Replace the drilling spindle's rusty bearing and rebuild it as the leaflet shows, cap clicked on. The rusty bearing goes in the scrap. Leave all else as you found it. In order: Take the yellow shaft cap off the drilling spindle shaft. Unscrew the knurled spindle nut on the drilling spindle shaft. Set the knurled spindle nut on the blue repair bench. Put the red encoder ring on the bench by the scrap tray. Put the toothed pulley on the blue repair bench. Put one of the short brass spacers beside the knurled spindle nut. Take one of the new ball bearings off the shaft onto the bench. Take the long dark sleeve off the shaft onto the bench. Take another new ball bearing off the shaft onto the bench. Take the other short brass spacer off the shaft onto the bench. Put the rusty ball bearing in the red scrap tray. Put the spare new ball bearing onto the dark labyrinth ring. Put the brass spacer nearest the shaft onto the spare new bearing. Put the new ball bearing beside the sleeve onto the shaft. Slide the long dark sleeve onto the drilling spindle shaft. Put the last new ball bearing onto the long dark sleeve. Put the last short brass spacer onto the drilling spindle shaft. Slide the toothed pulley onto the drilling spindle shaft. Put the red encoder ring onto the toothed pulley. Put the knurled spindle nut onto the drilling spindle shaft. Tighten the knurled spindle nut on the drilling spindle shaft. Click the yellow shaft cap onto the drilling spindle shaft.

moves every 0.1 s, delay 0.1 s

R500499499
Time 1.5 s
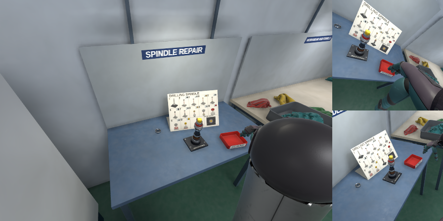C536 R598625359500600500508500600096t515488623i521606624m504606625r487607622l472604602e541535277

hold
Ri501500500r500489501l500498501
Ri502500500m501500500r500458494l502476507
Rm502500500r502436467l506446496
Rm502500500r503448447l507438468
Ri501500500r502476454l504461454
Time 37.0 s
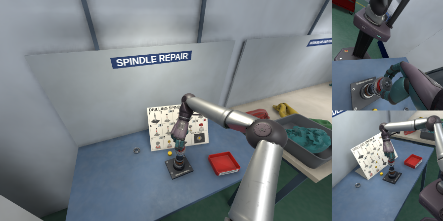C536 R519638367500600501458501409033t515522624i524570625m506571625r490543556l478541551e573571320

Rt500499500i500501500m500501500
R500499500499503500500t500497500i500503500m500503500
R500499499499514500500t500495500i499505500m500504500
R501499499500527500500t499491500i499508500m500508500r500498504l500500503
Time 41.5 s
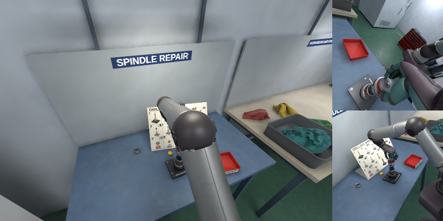C536 R520637368500600500567500426042t515518624i524575625m506575625r490541566l479539560e515553306

Ri500495500m500495500
Rt500499500i500499500m500499500
Rt500509498i499496499m500496498r500500498l500501499
R500500499t501519496i499492498m500491497r500500497l500500497
Rt502526493i499488497m500488496l501500497
Ri499488497r500500497l501500497
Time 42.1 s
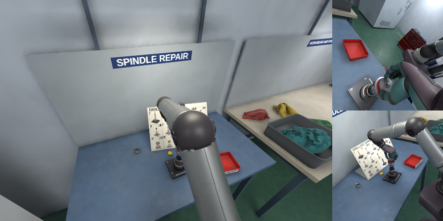C536 R520638368500600500567500426035t515521624i524571625m506571625r490541565l479539559e515553306

R501499499500498500500t502525494i498486497m500487496r500500497l501501497
R501499499500487500500
R501499499500473501500r500500497l500500498
R501499499500458501500t502525493l500500498
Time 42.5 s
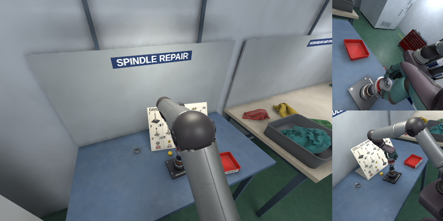C536 R520638368500600500570499429033t515522624i524571625m506571625r490540561l479540555e515553306

R501499499500447500500
R501499499501441500500r500501497l500501498
R501499499501438500500e520474461
R501499499500437500500
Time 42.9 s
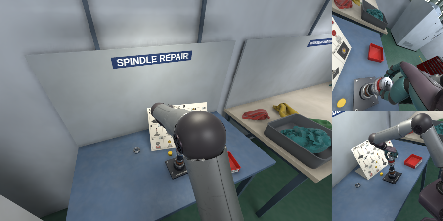C536 R520637368500600499596500472033t516522624i524570625m506570625r490540559l479540553e517546296

R501499499500437499500
R501499499501437500500r500501499l500501499
R501499498501438500500
R501499498501442500500
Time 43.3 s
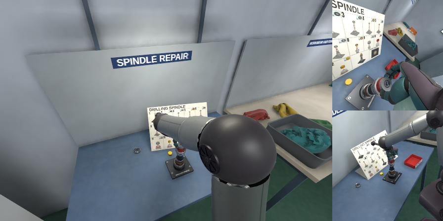C536 R520637368500600499583500556033t516521624i523570625m506570625r490541557l479541552e527537282

R501500498500447500500r499501499
R501500498500454500500
R501500499500462501500
R502500499501468501500
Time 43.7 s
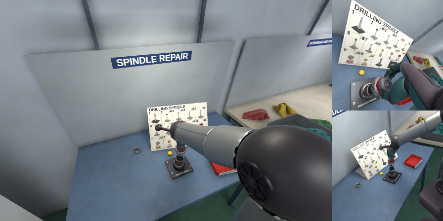C536 R519637368501600499529501596033t517522624i524570626m506570625r490543556l478542551e535534272

R502500499500472501500
R502500499500473501500
R502500499500473501500
R502500499500472501500
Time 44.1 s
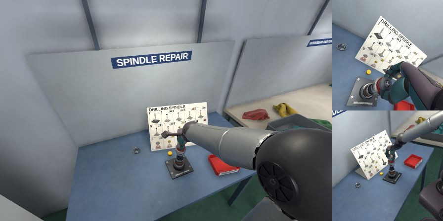C536 R519637368501600500491500600033t517522624i524570626m506570625r490543556l478542551e540534271

R502500499500471501500t499525493
R502500499499471501500
R501500499499464501500e546511519
R501499499499452502500
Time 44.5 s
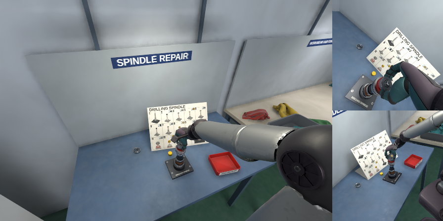C536 R519637368502600500460500592033t517522624i524571626m506570625r490543556l478542551e550535274

R502499499499443502500
R502499500499438503500
R502499500499437502500
R502499500499437502500
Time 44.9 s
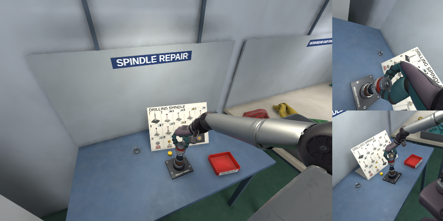C536 R519638368502600501411501545033t516522624i524570626m506570625r490543556l478542551e570543285

R502499500499437501500
R502499500499437501500
R501499500499438500500
R501499500499440500500
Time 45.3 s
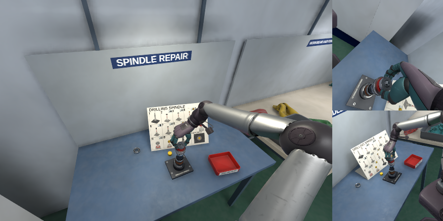C536 R519637367500600501405501469033t516522624i524571626m506570625r490543556l478542551e579558303

R501499500499447500500
R501499500498456500500
R501499500498470499500
hold
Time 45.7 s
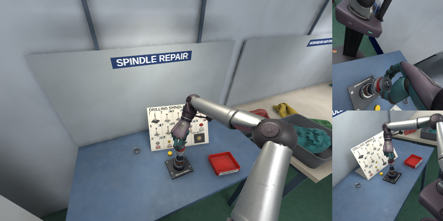C536 R519637367499600501446500416033t516522624i524571626m506570625r490543556l478542551e574568317

hold
hold
Rt500523493i499487496m499488496
Rt500511498i499494499m500494499
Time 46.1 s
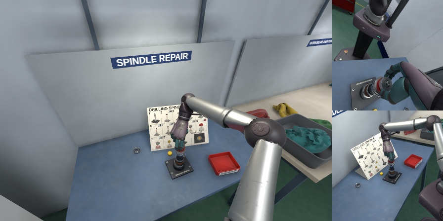C536 R519637367500600500458500409033t516522624i524571625m506570625r490543556l478542551e572570320

R501499500500502500500t500499500i500501500m501500500
Rt500497500i499502500m501502500
Rt500496500i500504500m500504500
Rt499491500i499508500m499508500r500499502l500499502
R501499498499502500500t499493500i500508499m499509499r501497503l500499503
